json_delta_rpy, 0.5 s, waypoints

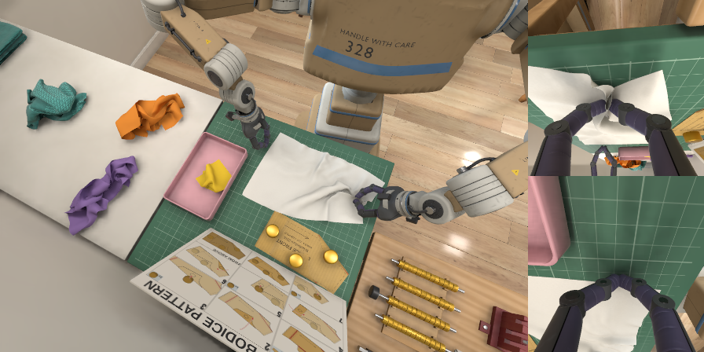R 321 -281 797, 5 24 -97, -98 20 0, 0, tips 0 -2 146, 0 8 147. L 450 28 798, -13 -51 -85, 97 -23 0, 0, tips 0 -1 144, 0 -17 144. Base. Camera 674 -141 1522, -32 -15 -94, -24 97 -7

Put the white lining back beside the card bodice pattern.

{"right": {"position": {"x": -2.7, "y": -5.0, "z": -0.5}, "rotation": {"roll": -0.1, "pitch": 0.1, "yaw": 0.0}, "thumb": {"thumb_x": 0.0, "thumb_y": -1.9, "thumb_z": -1.3}, "index": {"index_x": 0.0, "index_y": -4.0, "index_z": -2.1}}, "left": {"position": {"x": -0.5, "y": -0.6, "z": -3.0}, "thumb": {"thumb_x": 0.0, "thumb_y": -16.4, "thumb_z": -10.1}, "index": {"index_x": 0.0, "index_y": 25.5, "index_z": -12.6}}}
